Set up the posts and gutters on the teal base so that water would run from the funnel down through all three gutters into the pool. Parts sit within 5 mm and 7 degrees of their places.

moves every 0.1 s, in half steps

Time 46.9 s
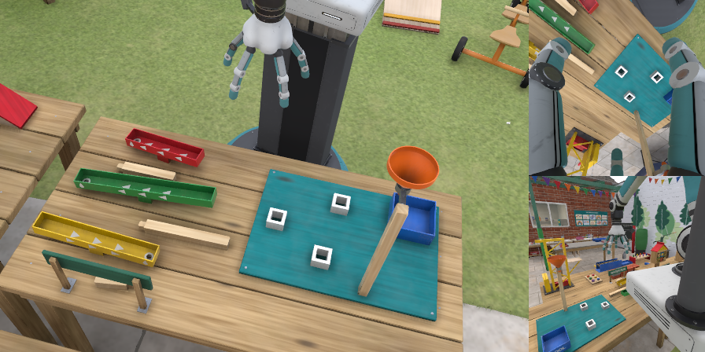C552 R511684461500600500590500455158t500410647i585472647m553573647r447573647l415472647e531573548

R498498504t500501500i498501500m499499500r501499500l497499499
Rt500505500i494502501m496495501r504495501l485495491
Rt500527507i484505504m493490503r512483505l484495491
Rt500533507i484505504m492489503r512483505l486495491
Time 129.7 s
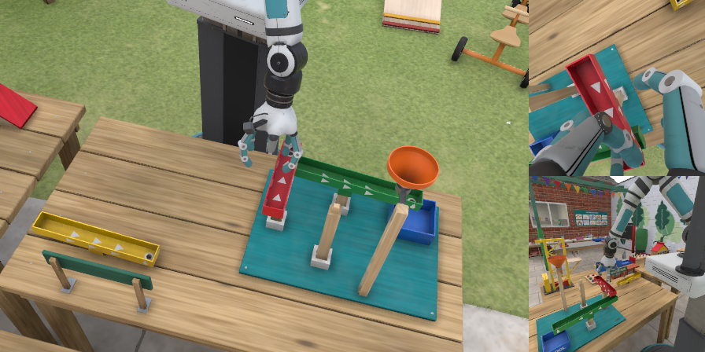C552 R513731440490594467500533595098t500528600i543486647m542558647r458558647l457486647e499587513

R390526488494458512500
R396534486498458507500
R405538484501460504500t500500499
R416536485501466502500
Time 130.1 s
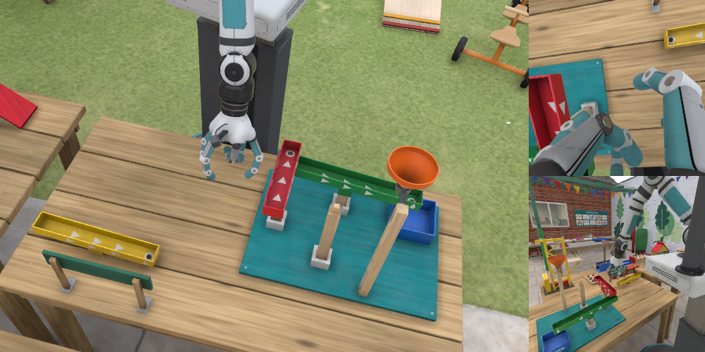C552 R491738436496593464469533589098t500528600i543486647m542558647r458558647l457486647e487590506

R432530485501470502500
R439526485500474500500t500500501
R436532484500474500500t500500501
R425540480500468497500
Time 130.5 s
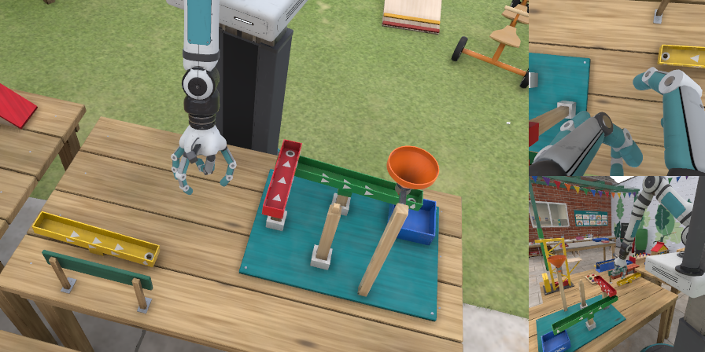C552 R477746432504593465451532581098t500528600i543486647m542558647r458558647l457486647e477595500

R414544476502462496500
R404548477503458498500t500500499
R402552476503456498500
R402550476506454501500
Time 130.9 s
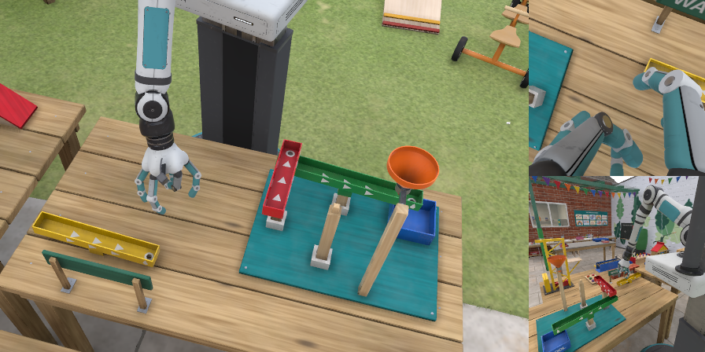C552 R458757427516594470430532563098t500528600i543486647m542558647r458558647l457486647e461607492

R403548478509454505500
R398544479513456510500t500500501
R395542481515460516500
R394538483516464520500
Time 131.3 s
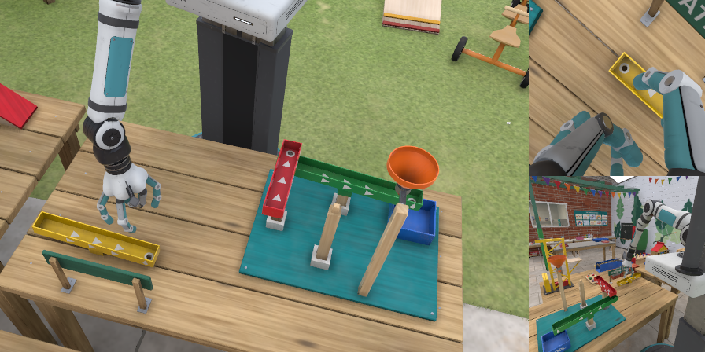C552 R437767422518597485411523540098t500528600i543486647m542558647r458558647l457486647e449623487

R398534482516470523500t500500499
R412530483514478524500t500500499
R430528487510484522500
R455526492507490515500t500500501
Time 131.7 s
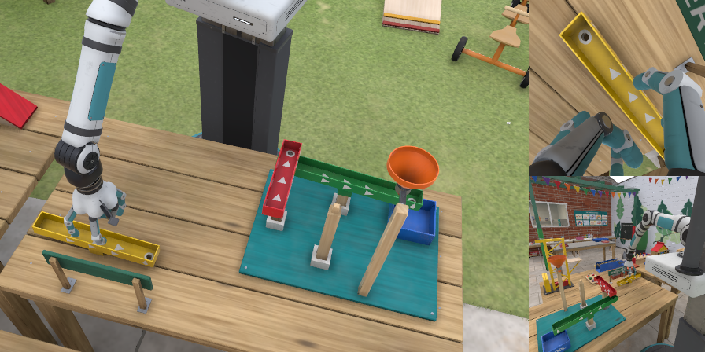C552 R417774419504600498403504525099t500528599i543486647m542558647r458558647l457486647e444637484

R476524496503496510500
R492516499
R498504501
Rt500500499
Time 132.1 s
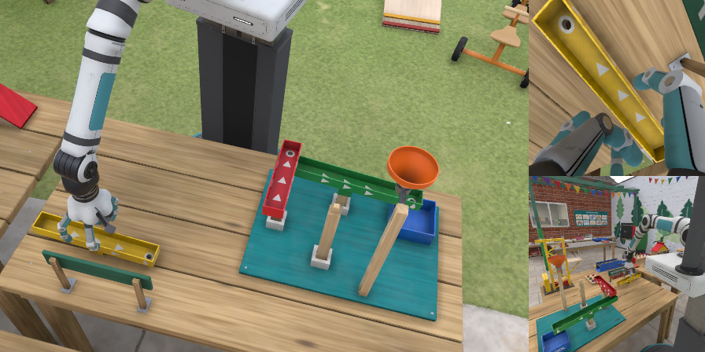C552 R414778418500600499403500523099t500528600i543486647m542558647r458558647l457486647e444642483

hold
R501500502
R504516502502498499500
R505534503t500500501
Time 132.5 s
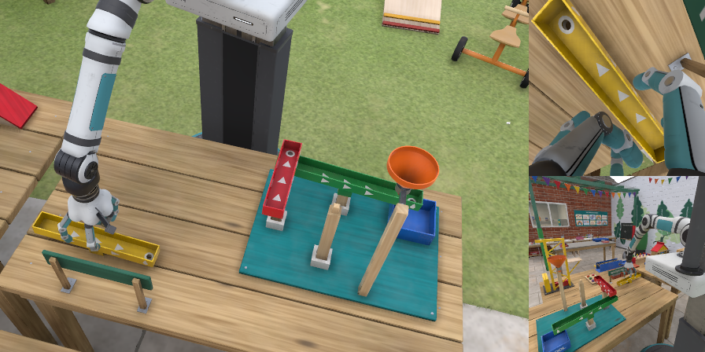C552 R414779418500600500403500523098t500528599i543486647m542558647r458558647l457486647e444643483

R502542503
R501542502
R498532501t500500499
R500522503t500499500
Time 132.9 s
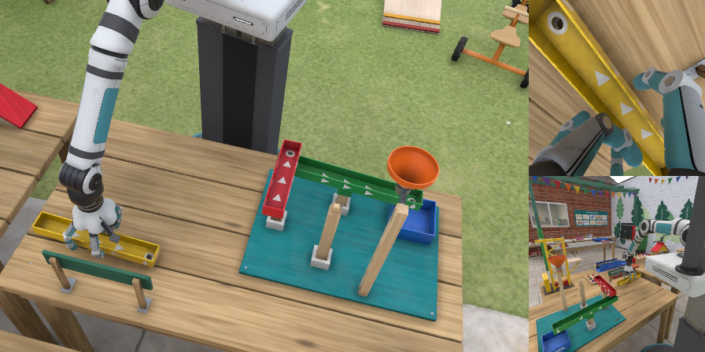C552 R415788418500600500403500522099t500528600i543486647m542558647r458558647l457486647e444651482

hold
hold
hold
Rt500501500
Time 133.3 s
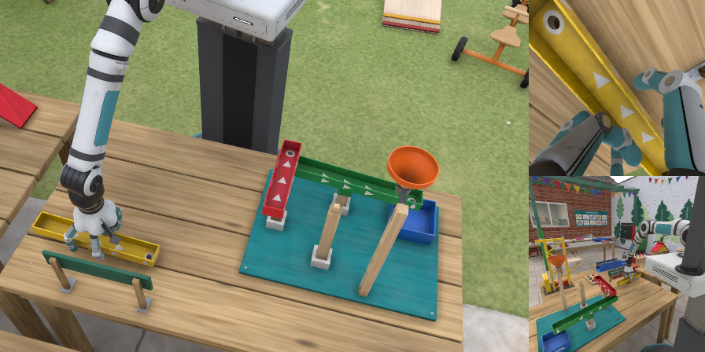C552 R415790418500600500403500522098t500527600i543486647m542558647r458558647l457486647e444652482

Rt500501499i489503500m494492500r506491500l510503500
Rt500500499i492503502m488484500r512484500l508503502
Ri492503502m495494504r505494504l508503502
Rt500500501i492503502m495494504r505494504l508503502
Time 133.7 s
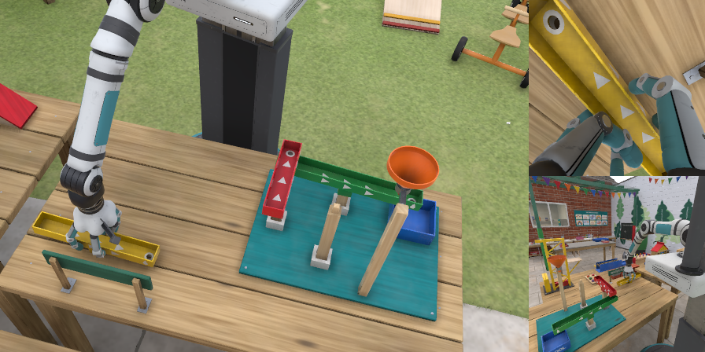C552 R415790418500600500403500522082t500528599i534489649m535548649r465548649l465489649e444652482

Ri492503501m495493503r505494503l508503501
Ri490503500m493489502r507490502l510503500
Ri490503500m492489501r507489501l511503499
Ri490502500m491489501r508490501l512502499
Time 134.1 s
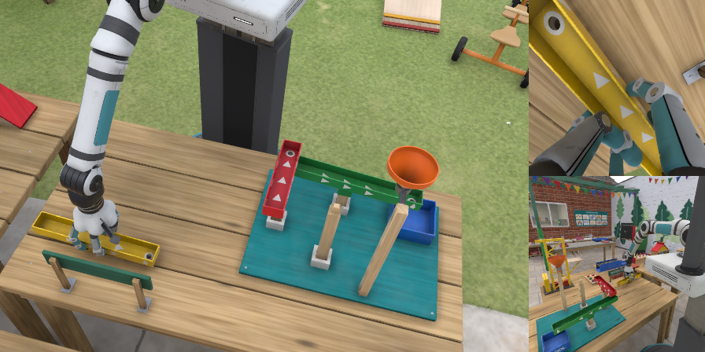C552 R415789418500600500403500522071t500528600i531490651m531540652r468541652l469490651e444652482

Ri487503498m490489499r510489500l514503497
R500502503m490491499r510491500
Rm491493499r509493499
Rm491494499r509494499
hold
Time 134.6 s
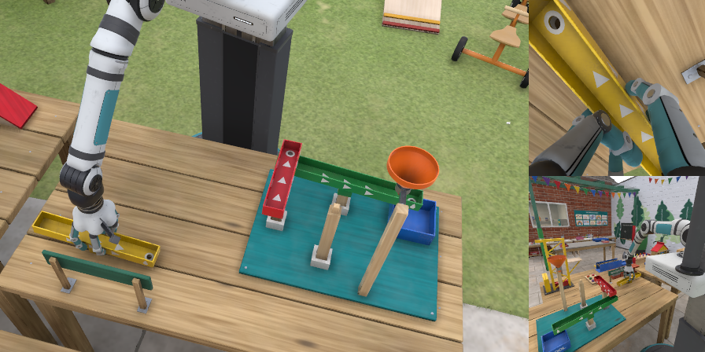C552 R415789418500600500403500522069t500528601i530489653m530538653r469539653l469489652e444652482

R501500502
R501478502
R505452503500494500500
R519420505502476499500
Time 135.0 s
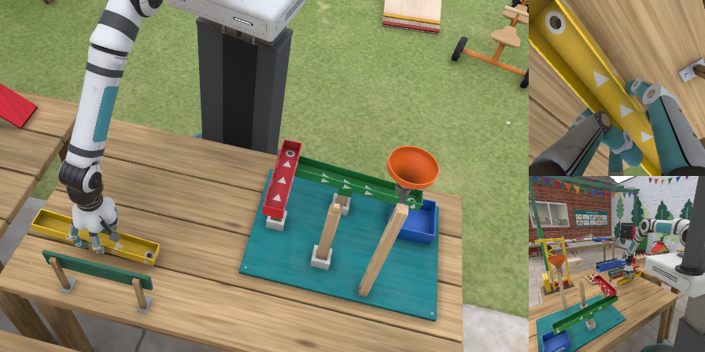C552 R415785418500600500402500521069t500528601i530489653m531538653r469539653l469489652e444647482

R537404508502458499500
R552402510502444499500
R562412510503438498500
R569422509504438499500
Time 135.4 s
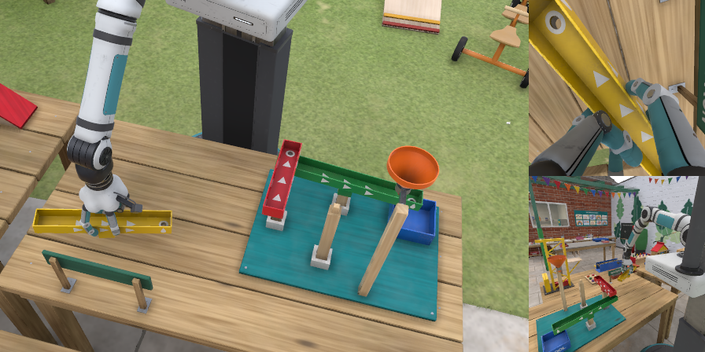C552 R425765420501600501401501483068t500528601i530489653m531538653r469539653l469489652e450628485

R574430510504438499500
R579436509503436498500
R580440507503436498500
R582446506503438498500
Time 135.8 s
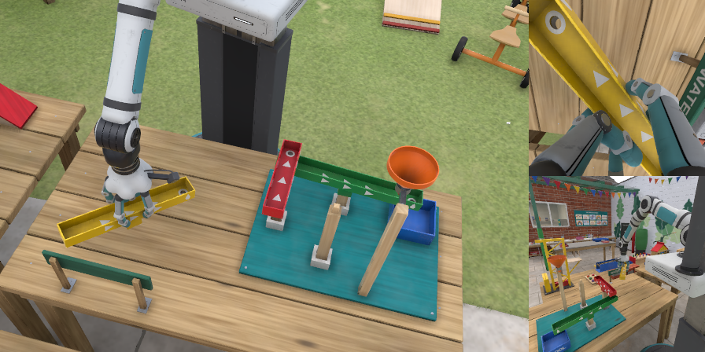C552 R442752421500600504420502441069t500528600i530489653m531538653r469539653l469489652e460615487

R585450507502438499500
R585452507502438499500
R583454508503438498500
R582458506502438496500
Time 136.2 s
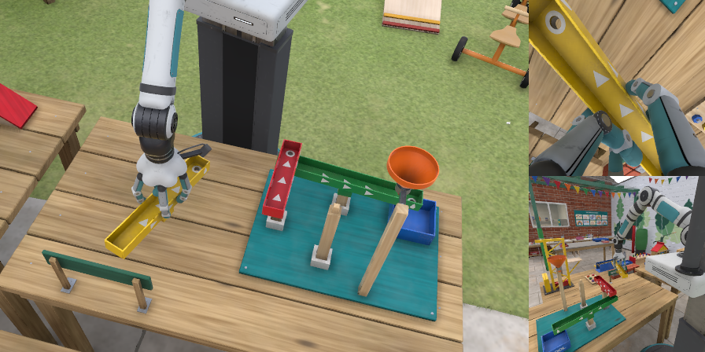C552 R460742422499600505455504411068t500528601i530489653m531538653r469539653l469489652e471607491

R582460506500438497500
R579460506500438497500
R579460506502438499500
R579462506502438499500
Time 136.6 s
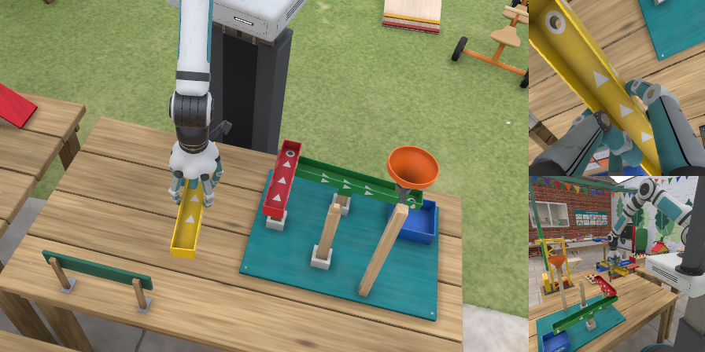C552 R478734423498600505500505400069t500528600i530489653m531538653r469539653l469489652e480601494

R578462504500438497500
R578464504500438497500
R578466504500438497500
R580470500500438497500
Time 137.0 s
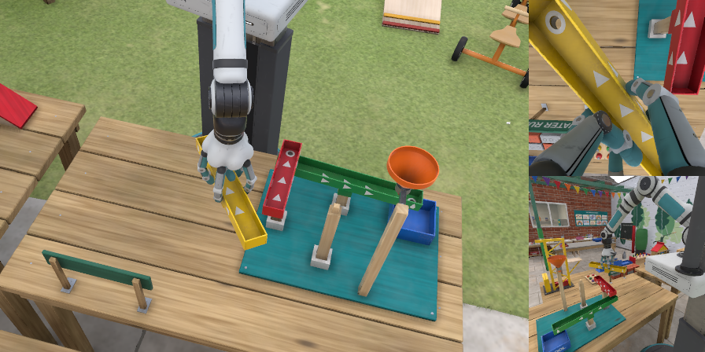C552 R495727423497600504545505411069t500528601i530489653m531538653r469539653l469489652e488597498

R581472499502438499500
R586474498502436499500
R589478496500438497500
R598482491499440498500
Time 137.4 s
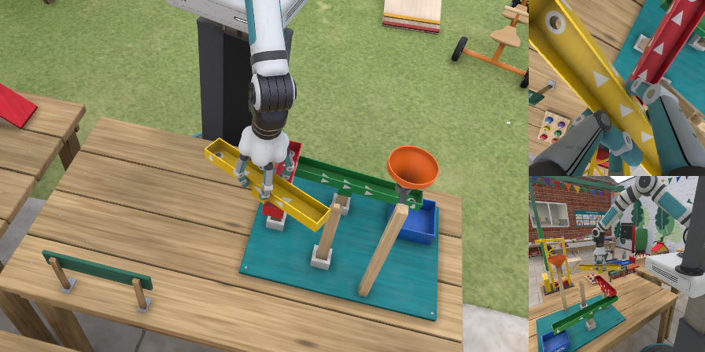C552 R513722422496600504580505441069t500528601i530489653m531538653r469539653l469489652e496597499

R608486488499442498500
R614490483499452498500
R612496482499466498500
R596498485499480498500
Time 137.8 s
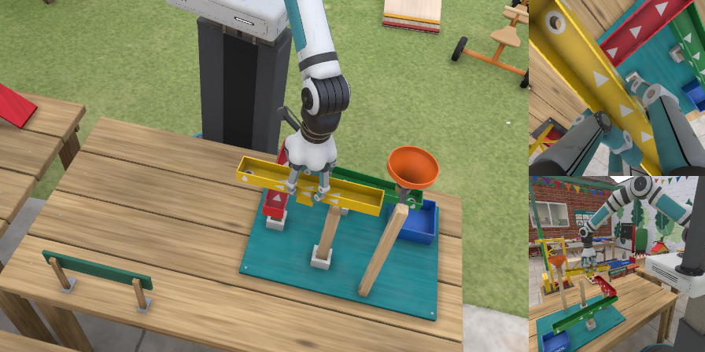C552 R537720418495600502596505472069t500528600i530489653m531538653r469539653l469489652e507603498

R579498490500488497500
R557498495
R539498497499498498500
R520498499
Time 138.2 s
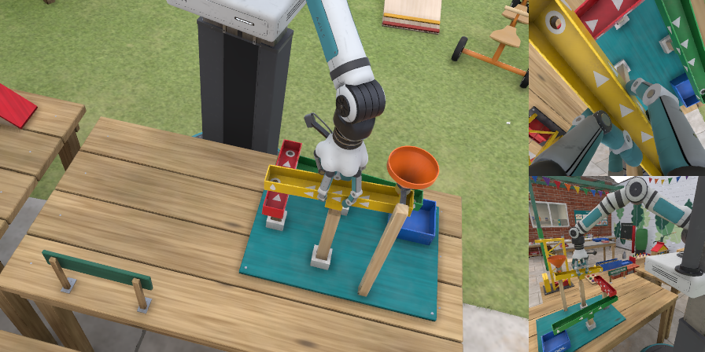C552 R551721416496600502597505478068t500528601i530489653m531538653r469539653l469489652e513609496

hold
hold
hold
hold
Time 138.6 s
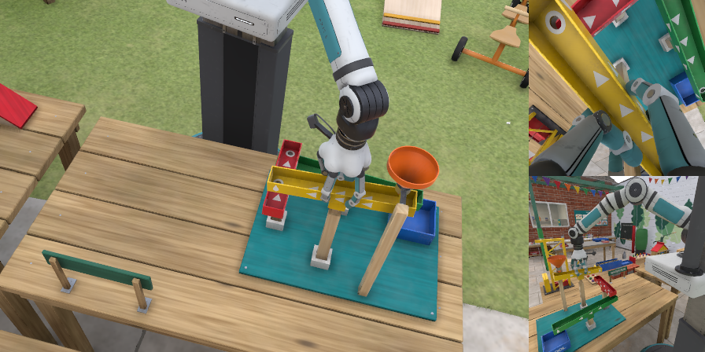C552 R551721416496600501597504478069t500528600i530489653m531538653r469539653l469489652e513609496

R498498504499500498500
R497500502499500496500
R495502504
R497506502
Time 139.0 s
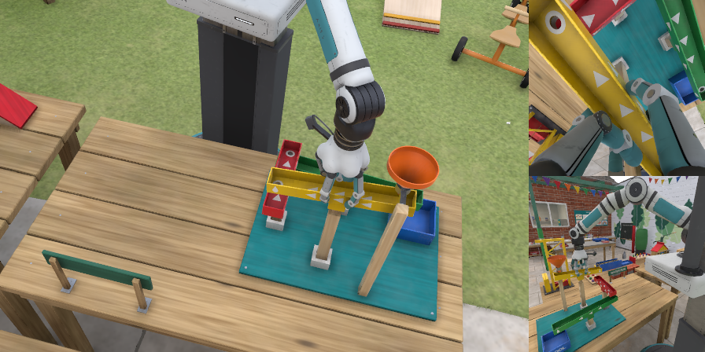C552 R551722416498600501598502478068t500528601i530489653m531538653r469539653l469489652e513609496

R498508504
R500512503
R500514503
R498516504
